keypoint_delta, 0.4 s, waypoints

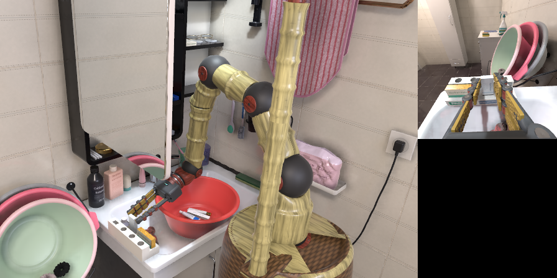R -203 795 1097, -66 37 -65, -71 -1 71, 32. Camera 971, 3 40 92, 100 -6 0

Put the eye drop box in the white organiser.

R498505498495500505506500494
